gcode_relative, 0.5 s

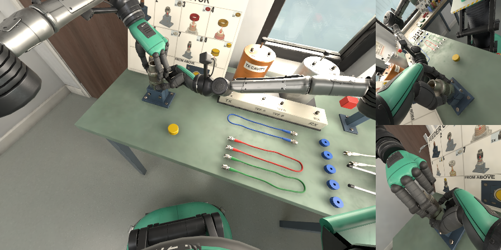R 582 2 76, 1 94 -35, 100 -1 1, 21, tips 18 23 124, 17 74 125, 6 45 62, -10 43 56, -22 42 50. L 584 10 115, 0 0 -100, 71 71 -1, 37, tips 16 -20 124, 24 -72 125, 6 -72 125, -10 -43 56, -22 -42 51. Base. Camera 182 -15 419, 52 -13 -84, -17 -98 4

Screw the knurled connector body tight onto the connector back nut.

T1 G91 G1 X0.0 Y0.0 Z0.0 A0.0 B0.0 C0.0 S5.6
T2 G91 G1 X0.5 Y-0.3 Z0.3 A0.1 B-0.1 C26.5 S44.4
T2 M100 (thumb) 1.7 22.3 4.2
T2 M100 (index) 1.1 -15.6 2.3
T2 M100 (middle) 0.0 -13.6 3.2
